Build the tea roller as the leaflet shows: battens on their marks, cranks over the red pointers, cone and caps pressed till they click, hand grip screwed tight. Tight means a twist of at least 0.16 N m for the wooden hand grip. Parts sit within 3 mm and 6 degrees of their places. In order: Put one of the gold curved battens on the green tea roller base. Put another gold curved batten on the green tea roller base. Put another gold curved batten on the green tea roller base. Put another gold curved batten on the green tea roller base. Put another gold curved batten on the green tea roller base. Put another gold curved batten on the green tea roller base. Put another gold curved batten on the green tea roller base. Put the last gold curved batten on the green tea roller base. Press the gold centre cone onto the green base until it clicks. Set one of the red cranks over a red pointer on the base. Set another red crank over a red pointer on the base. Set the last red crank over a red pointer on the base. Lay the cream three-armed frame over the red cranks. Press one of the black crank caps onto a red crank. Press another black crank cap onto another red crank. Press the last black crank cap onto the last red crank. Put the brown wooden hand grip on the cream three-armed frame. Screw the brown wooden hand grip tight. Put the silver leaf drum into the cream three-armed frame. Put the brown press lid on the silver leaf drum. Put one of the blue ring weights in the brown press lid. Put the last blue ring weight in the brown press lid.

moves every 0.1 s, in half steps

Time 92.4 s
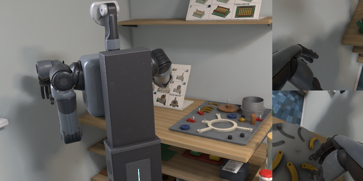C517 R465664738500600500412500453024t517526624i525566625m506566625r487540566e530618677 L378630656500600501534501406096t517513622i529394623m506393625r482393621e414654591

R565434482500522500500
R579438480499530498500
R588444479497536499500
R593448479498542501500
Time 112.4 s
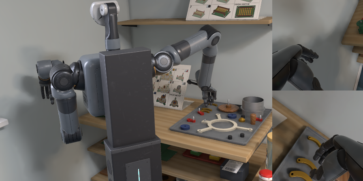C517 R603674720500600499566501575022t517527624i525566625m506566625r487540567e585559639 L378630656500600501534501406096t517513622i529394623m506393625r482393621e414653591

R529526503
R513514503
hold
hold
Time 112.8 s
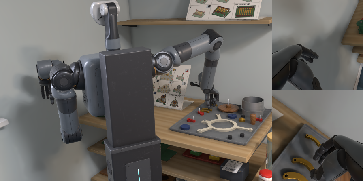C517 R605676721500600500566500575022t517527624i525566625m506566625r487540567e587564638 L378630656500600501534501406096t517513622i529394623m506393625r482393621e414653591

hold
R492504511500502500500
R484510522501504502500
R485516519501504502500
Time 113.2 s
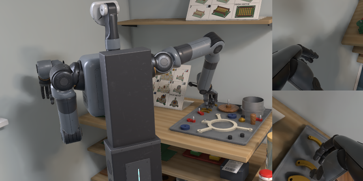C517 R603678723499600500567500574022t517527624i525566625m506566625r487540567e588568637 L378630656499600501534501406096t517513622i529394623m506393625r482393621e414653591

R490520512
R495520507
R496518502
R500510500
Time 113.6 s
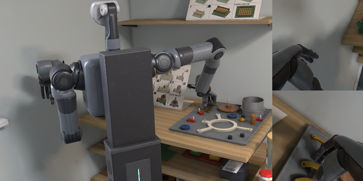C517 R602681724500600500568500574022t516527624i525566625m506566625r487540567e590575637 L378630656500600501534501406096t517513622i529394623m506393625r482393621e414653591

hold
Rt500501499
hold
Rt501501499
R499504498
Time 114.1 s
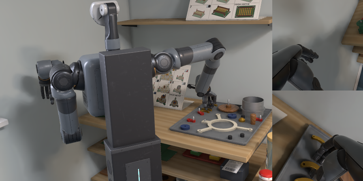C517 R602681725500600500567500574021t517528623i525565624m506566624r487540567e590575636 L378630656500600501534501406096t517513622i529394623m506393625r482393621e414653591

hold
hold
R499502498t500501500i500498500m500498500
Rt500503500i500496500m500495500
Rt500503501
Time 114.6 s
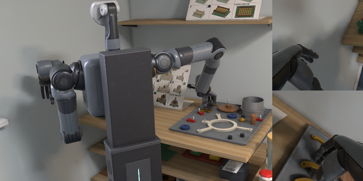C517 R602681725500600500567500574018t517530623i525565625m506563625r487540567e590575637 L378630656499600501534501406096t517513622i529394623m506393625r482393621e414653591

Ri500495500m500495500
Rt500503500i499494500m500495500
Rt500505500i499494500m500495500
Rt500501500i499492499m500495500
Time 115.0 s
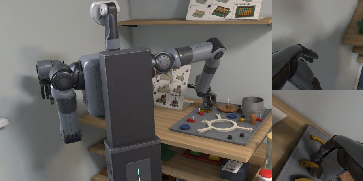C517 R602681725500600500567500574011t517532624i525561626m506558625r487540567e590575637 L378630656499600501534501406096t517513622i529394623m506393625r482393621e414653591

Ri499491499m500500499
Ri499492499m500500499
Rt500506499i500498499m500498499
Rt500511497i500497498m500495499r500500498
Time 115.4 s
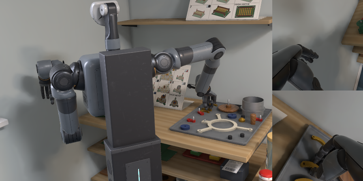C517 R602681725500600500567500574009t517532624i524557625m506557624r487540567e590575637 L378630656499600501534501406096t517513622i529394623m506393625r482393621e414653591

Rt501515496i500495497m500493498r500500497
Ri499493498
Ri499493497r500500497
R499500498r500500497
R496488497
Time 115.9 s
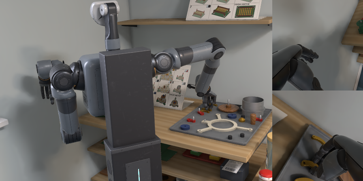C517 R602681724500600500567500574007t517533624i524557625m506556625r487540562e590575637 L378630656499600501534501406096t517513622i529394623m506393625r482393621e414653591

R489472497500502500500r500500497
R468464494499504498500
R445464490499504498500
R422466488500506500500m500493497r500501498
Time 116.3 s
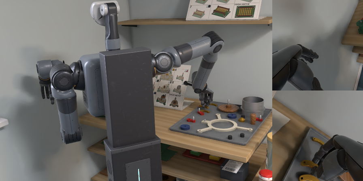C517 R595675723500600500569500572007t517533624i524557624m506556625r487540559e587566638 L378630656499600501534501406096t517513622i529394623m506393625r482393621e414653591

R408470487500508500500
R401474486498510501500
R398478485498510501500i499494498r500501499
R395482484500510500500
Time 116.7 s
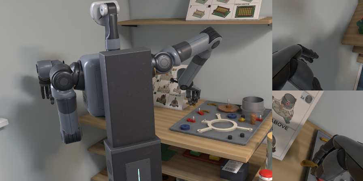C517 R574669720500600500574500567007t517533624i524557624m506556625r487541558e586563639 L378630656499600501534501406096t517513622i529394623m506393625r482393621e414653591

R395484484500510500500
R396484486498510501500
R397484488497510499500
R397488488499510498500
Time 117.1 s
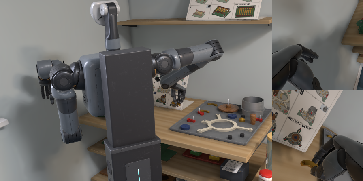C517 R551665717500600500579500561007t517533624i524557625m506556625r487542557e589580640 L378630656499600501534501406096t517513622i529394623m506393625r482393621e414653591

R396490486500510500500
R395490484500512500500
R398490485500512500500
R396492486500510500500
